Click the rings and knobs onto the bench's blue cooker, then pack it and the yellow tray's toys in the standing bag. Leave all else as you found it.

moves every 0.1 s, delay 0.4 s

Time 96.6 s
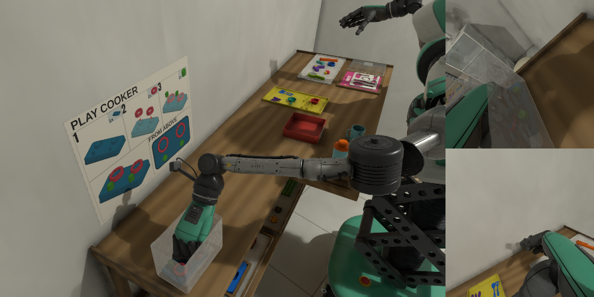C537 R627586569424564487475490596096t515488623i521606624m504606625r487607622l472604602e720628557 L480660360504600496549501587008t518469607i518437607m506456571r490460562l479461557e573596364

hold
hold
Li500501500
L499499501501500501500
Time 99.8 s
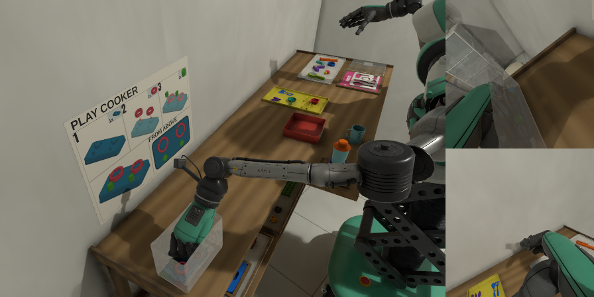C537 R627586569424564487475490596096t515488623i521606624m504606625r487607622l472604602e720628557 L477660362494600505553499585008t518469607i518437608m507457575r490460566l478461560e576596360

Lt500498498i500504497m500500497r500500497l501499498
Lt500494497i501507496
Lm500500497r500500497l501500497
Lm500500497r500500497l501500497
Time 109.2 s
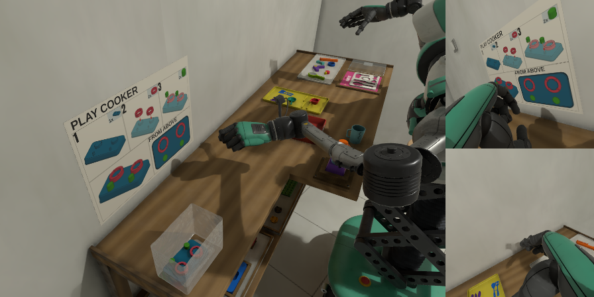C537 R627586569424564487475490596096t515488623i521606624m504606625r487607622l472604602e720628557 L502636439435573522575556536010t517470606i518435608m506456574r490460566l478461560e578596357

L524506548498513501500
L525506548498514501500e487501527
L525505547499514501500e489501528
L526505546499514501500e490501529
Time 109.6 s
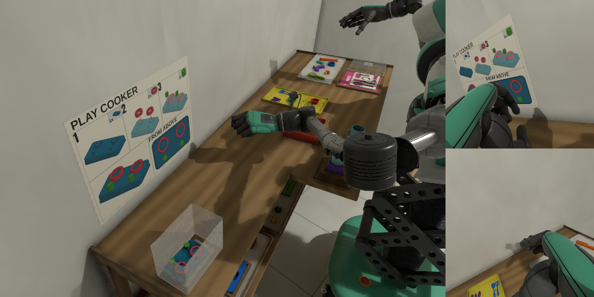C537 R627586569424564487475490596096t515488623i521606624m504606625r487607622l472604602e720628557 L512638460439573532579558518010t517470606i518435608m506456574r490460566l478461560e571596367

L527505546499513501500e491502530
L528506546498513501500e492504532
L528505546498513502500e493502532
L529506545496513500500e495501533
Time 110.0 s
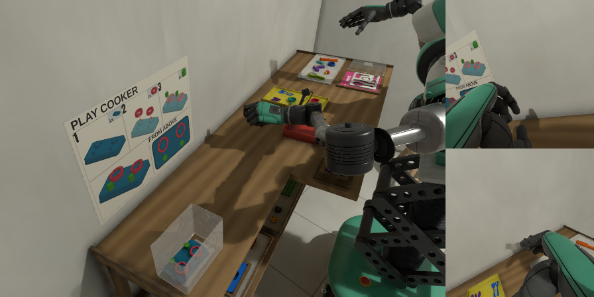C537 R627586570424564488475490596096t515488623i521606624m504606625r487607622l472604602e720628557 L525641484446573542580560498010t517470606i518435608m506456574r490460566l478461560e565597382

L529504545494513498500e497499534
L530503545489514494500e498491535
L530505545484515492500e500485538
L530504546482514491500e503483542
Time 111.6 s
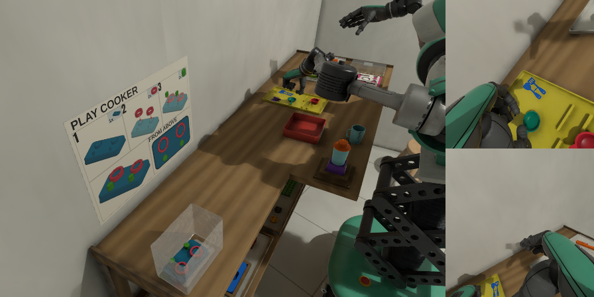C537 R627586570424564488475490596096t515488623i521606624m504606625r487607622l472604602e720628557 L574651554500600501559501419010t517470606i518435608m506456574r490460566l478461560e577591447

hold
Lt499505500i499496499
L499502500t499509500i499490499
L498503499t497512501i498487500e499508499
L498504499t499510501e499511498
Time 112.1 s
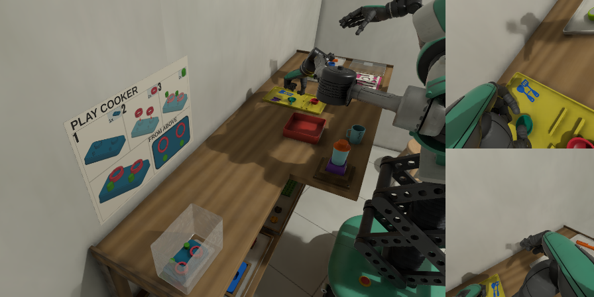C537 R627586570424564487475490596096t515488623i521606624m504606625r487607622l472604602e720628557 L576653555500600500559500419010t517470606i518435608m506456574r490460566l478461560e579595451

L497504499e499510499
L497505499t501502500e499509499
L497505499e500509499
L497504499e500509499
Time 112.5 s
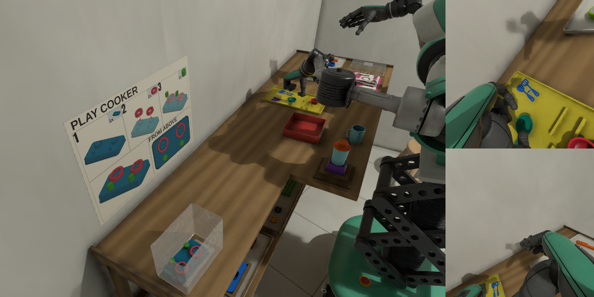C537 R627586570424564487475490596096t515488623i521606624m504606625r487607622l472604602e720628557 L575654555500600501559500419028t515483607i516423608m506456574r490460566l478461560e579598450

L498504499e500507499
L498505499e500506499
L497504499
L498505499
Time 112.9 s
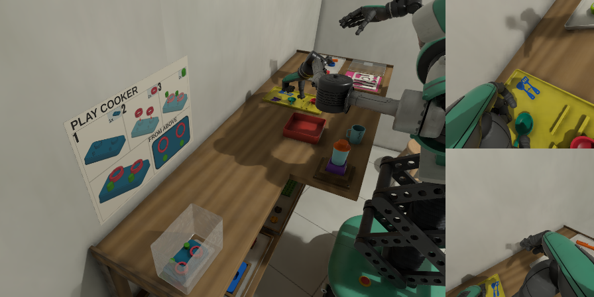C537 R627586570424564487475490596096t515488623i521606624m504606625r487607622l472604602e720628557 L574656555500600500559500419031t516485607i516422608m506456574r490460566l478461560e579601450

L499505499
L499505500
L499505500
L500505500
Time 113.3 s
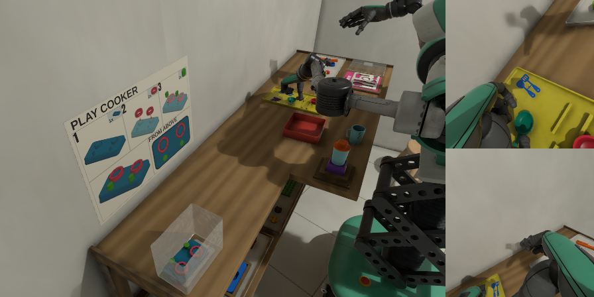C537 R627586570424564487475490596096t515488623i521606624m504606625r487607622l472604602e720628557 L573658555500600500558500419031t516485607i516422608m506456574r490460566l478461560e579604449

L500505499
L500505499
L500505500
L500505500
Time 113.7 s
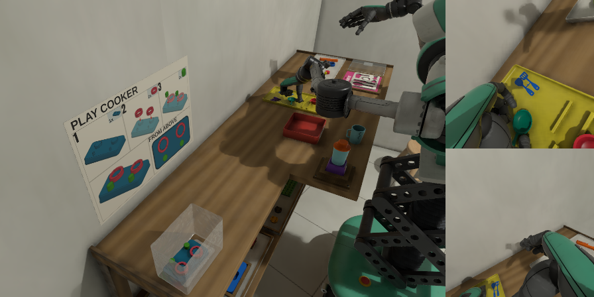C537 R627586570424564487475490596096t515488623i521606624m504606625r487607622l472604602e720628557 L573660555500600500559500419031t516485607i516422608m506456574r490460566l478461560e579605449

L500505500
L500499500
hold
L500500500
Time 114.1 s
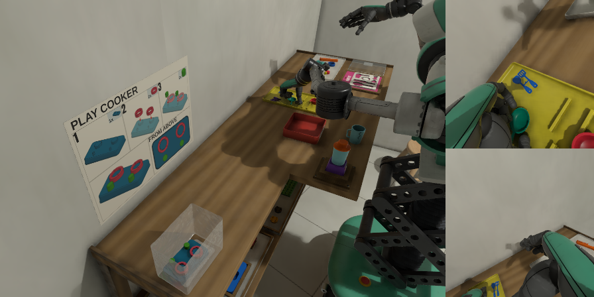C537 R627586569424564487475490596096t515488623i521606624m504606625r487607622l472604602e720628557 L572663555500600501559500419031t516485607i516422608m506456574r490460566l478461560e579606449

hold
hold
hold
L500498500t500497499i500503500
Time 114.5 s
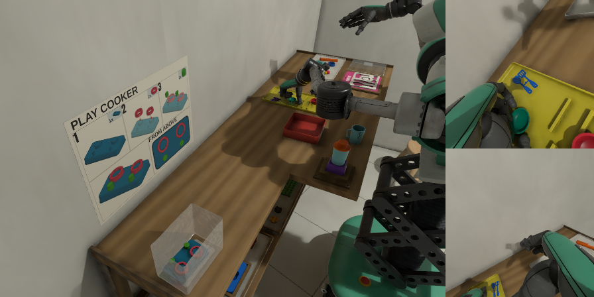C537 R627586570424564487475490596096t515488623i521606624m504606625r487607622l472604602e720628557 L572662555500600500559500419031t516484607i516422608m506456574r490460566l478461560e579606449

L500496500t500496499i500505500
Lt501495500i501505500
Lt501495500i501505500
Li501505500
Li500505500
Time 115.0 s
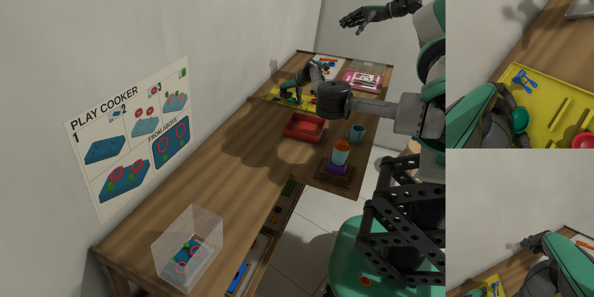C537 R627586570424564487475490596096t515488623i521606624m504606625r487607622l472604602e720628557 L572662555500600500559500419030t516484607i516422608m506456574r490460566l478461560e579606449

Lt499502499i500501499
Lt499499499i500503498m500500498r500500498l501499498
Lm500500497r500500497
Lt500496499m500500497r500500497l501500497
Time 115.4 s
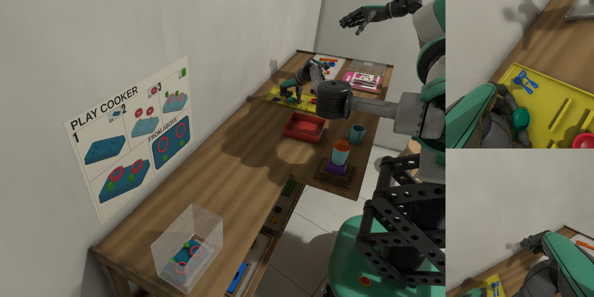C537 R627586569424564487475490596096t515488623i521606624m504606625r487607622l472604602e720628557 L572662555500600500559500419021t517478607i517428608m506456574r490460566l478461560e579606449

Lt501496500i501504500m500500497r500500497l500500497
Lm500500497r500500497
L500499500t501497499m500500497r500500497l500500498
L500496500i500504499m500500497r500500497l500499498
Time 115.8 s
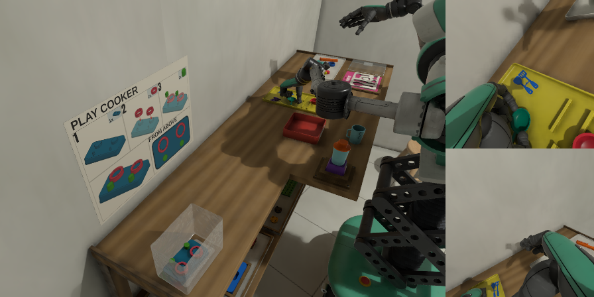C537 R627586570424564487475490596096t515488623i521606624m504606625r487607622l472604602e720628557 L572662555500600500559500419021t516479606i517430607m506456572r490460564l479460558e579606449

L500491500
L499481499m500500497r500499498l500499498
L496472496501499501500
L489467488504497503500
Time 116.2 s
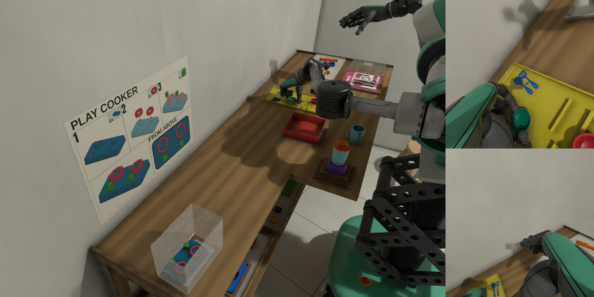C537 R627586569424564487475490596096t515488623i521606624m504606625r487607622l472604602e720628557 L572661555500600500558500419020t517478607i517430608m506456568r490460560l479460555e579606449

L481468480507494505500t499498499m500499499r499498499e481485474
L472474471511491507500e476489461
L466480465514490509500e476496453
L463484462515489510500e480501451
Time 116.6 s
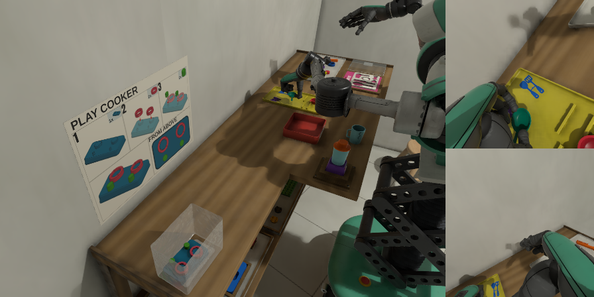C537 R627586570424564487475490596096t515488623i521606624m504606625r487607622l472604602e720628557 L571652553499600502559502420019t518477606i517430608m506456565r490459558l478459553e576601446

L463484461516489510500e485503452
L464486461515489510500e489506453
L464487461515489509500e493508456
L464488461516488510500e496510457
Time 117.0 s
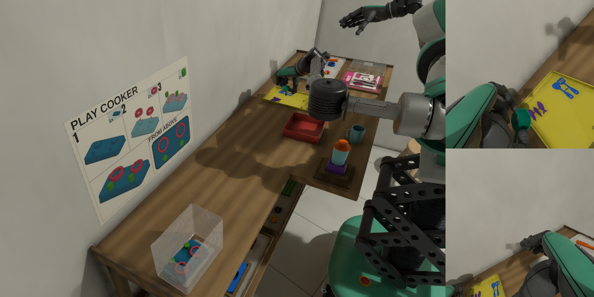C537 R627586570424564487475490596096t515488623i521606624m504606625r487607622l472604602e720628557 L558641541486597519568523430020t517477607i517430608m506455564r490458557l478459552e566598427

L464488460516488510500e499511459
L465490459514488509500e501511462
L465491458512488508500e503508465
L466493458508488505500e504503469
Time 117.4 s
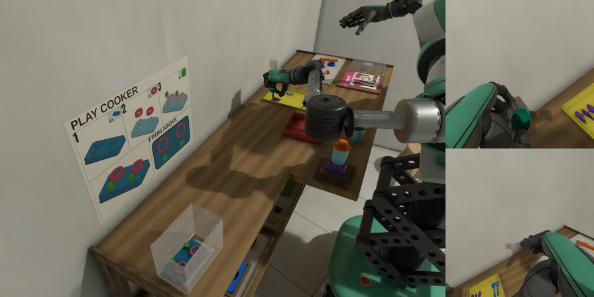C537 R627586570424564487475490596096t515488623i521606624m504606625r487607622l472604602e720628557 L542634525469587537573547450020t517477607i517430608m506455564r490457557l478459552e562601408

L467493458503488501500e505498472
L468495457501488499500e506497474
L470497455501488499500e507497473
L471498454501488499500e507497475
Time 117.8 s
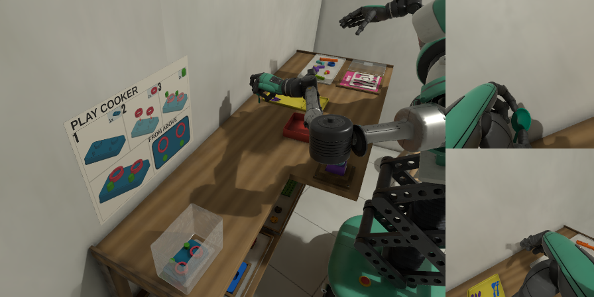C537 R627586569424564487475490596096t515488623i521606624m504606625r487607622l472604602e720628557 L528630510453575546572563472020t517477607i517430608m506455564r490457557l478459552e562604395

L472498454501487499500e508498475
L474498453501487500500e508496478
L476499452501487500500
L477500451501488499500
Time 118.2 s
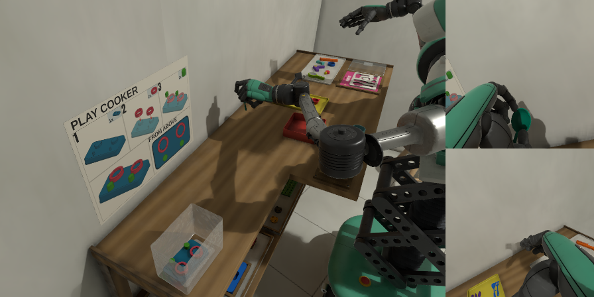C537 R627586569424564487475490596096t515488623i521606624m504606625r487607622l472604602e720628557 L512628489444573539576564489020t517477607i517430608m506455564r490457557l478459552e566603380

L478500450501488499500
L480501450501487500500
L481501450501487500500e511496482
L483501449501488500500e512495482
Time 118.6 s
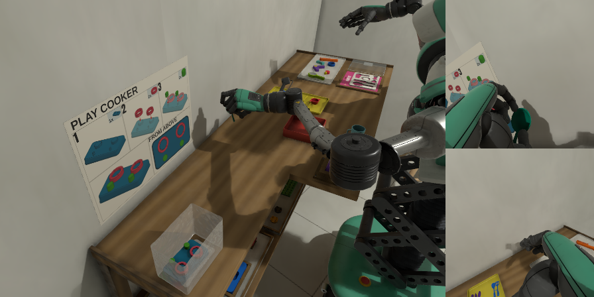C537 R627586570424564487475490596096t515488623i521606624m504606625r487607622l472604602e720628557 L500627468438573530577563505020t517477607i517430608m506455564r490457557l478459552e570602370

L485500448501488500500e514495480
L487501448501488499500e513496483
L488499448501488498500
L489499447501488494500
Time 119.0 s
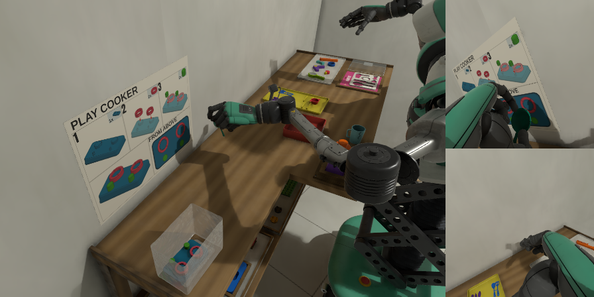C537 R627586569424564487475490596096t515488623i521606624m504606625r487607622l472604602e720628557 L492628449435573521576562519020t517477607i517430608m506455564r490457557l478459552e573601363

L489499446501488489500
L490498446501488485500
L491496446502488481500
L493496446502488480500
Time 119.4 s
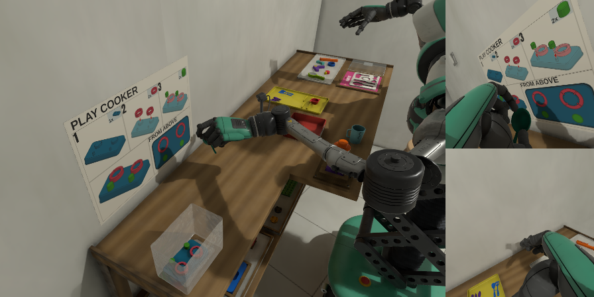C537 R627586569424564487475490596096t515488623i521606624m504606625r487607622l472604602e720628557 L485628423434574509572560535020t517477607i517430608m506455564r490457557l478459552e581599353

L494497445502488481500
L494498445502488481500
L493497445502488481500
L493497447502488480500
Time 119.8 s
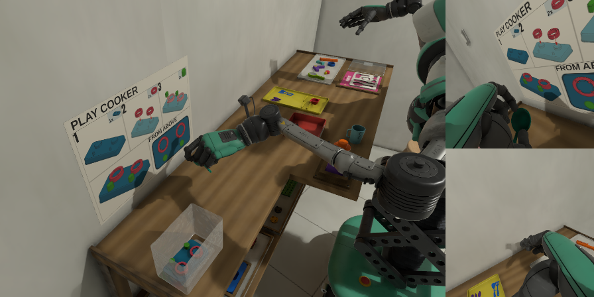C537 R627586569424564487475490596096t515488623i521606624m504606625r487607622l472604602e720628557 L481627399453588501577541550020t517477607i517430608m506455564r490457557l478459552e585596350

L494499450502489481500e485493515
L496502459501491485500
L497504470501493490500
L499510482500497495500
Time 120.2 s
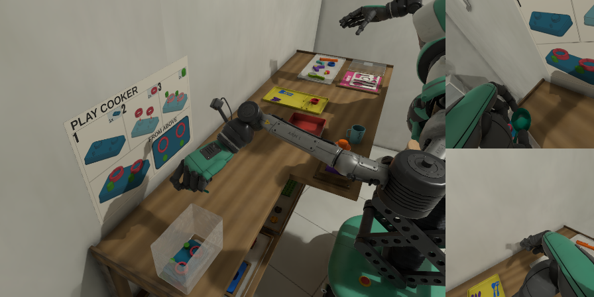C537 R627586569424564487475490596096t515488623i521606624m504606625r487607622l472604602e720628557 L480627378476597499576520562020t517477607i517430608m506455564r490457557l478459552e584595350

L500511490499499499500
L500508496
hold
hold
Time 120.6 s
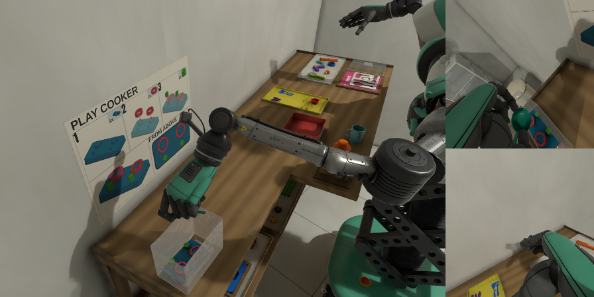C537 R627586569424564488475490596096t515488623i521606624m504606625r487607622l472604602e720628557 L478628360499600500569500572020t517477607i517430608m506455564r490457557l478459552e578593356

hold
L499502499
L499505498
L500506498
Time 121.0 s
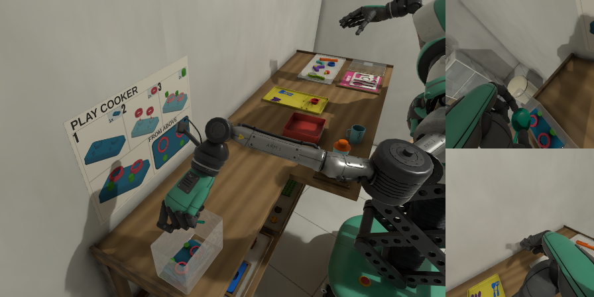C537 R627586569424564487475490596096t515488623i521606624m504606625r487607622l472604602e720628557 L478631358500600500568500573020t517477607i517430608m506455564r490457557l478459552e578594356

L501507498
L501511499
L501516500
L500520500
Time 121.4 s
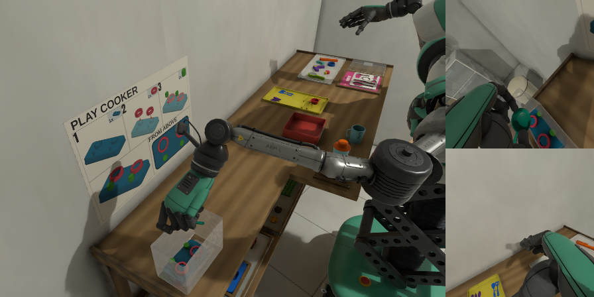C537 R627586569424564487475490596096t515488623i521606624m504606625r487607622l472604602e720628557 L478633357500600499568500573020t517477607i517430608m506455564r490457557l478459552e578594356

L499523501
L499527501
L500529500
L500526500
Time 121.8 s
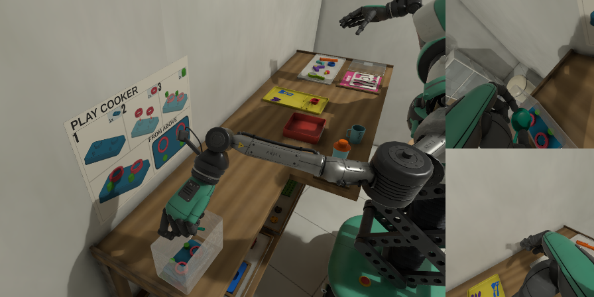C537 R627586569424564487475490596096t515488623i521606624m504606625r487607622l472604602e720628557 L478637357500600499568500573020t517477607i517430608m506455564r490457557l478459552e579596356

L500520500
L500513500
L501507500
L501503500
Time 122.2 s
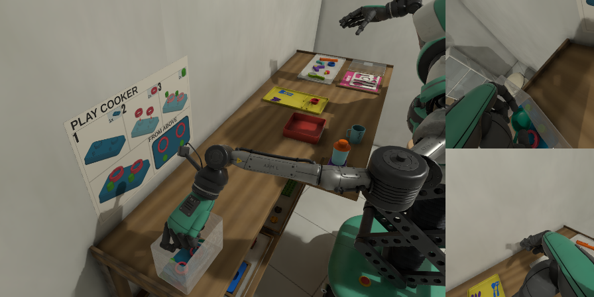C537 R627586569424564487475490596096t515488623i521606624m504606625r487607622l472604602e720628557 L478649357500600499568500573020t517477607i517430608m506455564r490457557l478459552e579598356

Lt500496499i501504500
hold
hold
Lt500497499i500503499
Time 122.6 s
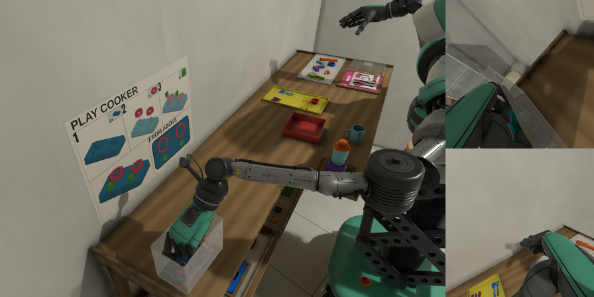C537 R627586569424564487475490596096t515488623i521606624m504606625r487607622l472604602e720628557 L478656357500600499568500573019t517477606i517431607m506455564r490457557l478459552e579600356

Lt500499500i500501500
Lt500501500i500499500
Lt500502500i500499500
Lt500503500i500498500
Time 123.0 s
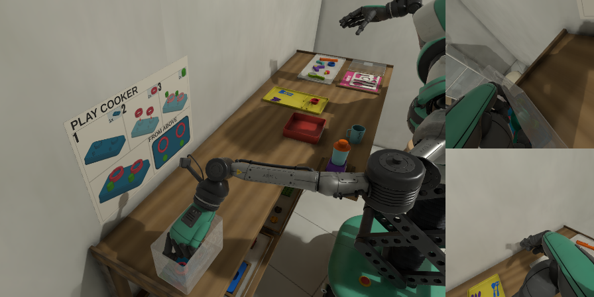C537 R627586569424564487475490596096t515488623i521606624m504606625r487607622l472604602e720628557 L478656357500600499568500573018t517476607i518431608m506455564r490457557l478459552e579600356

Lt499504500i499496500m500500501r500500501l500500501
Lt499507501i499492500m500501505r500500503l501502503
Lt499505500i499493499m500500506r500500504
Lm500500506r500502506l501502503
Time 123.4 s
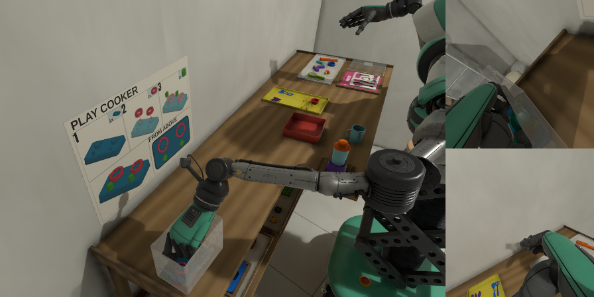C537 R627586569424564487475490596096t515488623i521606624m504606625r487607622l472604602e720628557 L478656357500600499568500573020t517477607i517431608m506455564r490457557l478459552e579600356

Lm500501505l501501502
Lm500501504r500502503l500500502
Lr500500502
L500499500r500500502l500500501
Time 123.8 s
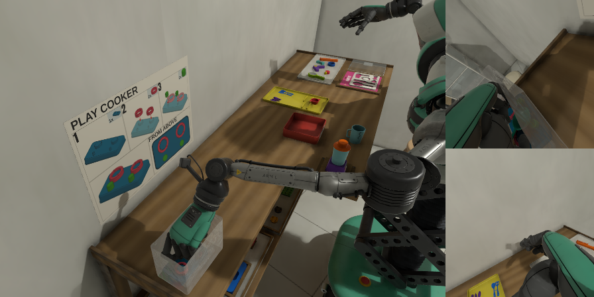C537 R627586569424564487475490596096t515488623i521606624m504606625r487607622l472604602e720628557 L478656357500600499568500573030t516484607i516423608m506456568r490458560l479461555e579600356

L500495500l500500502
L500490500
L500480500
L499469500
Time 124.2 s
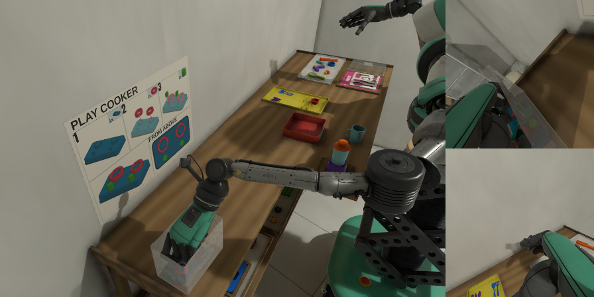C537 R627586569424564487475490596096t515488623i521606624m504606625r487607622l472604602e720628557 L478656357500600499568500573030t516484607i516422607m506457574r490460565l479461558e579600356

L500457500l501499500
L500450502500500501500e499487500
L502453510500502503500e502488497
L505463521498506506500e509493491
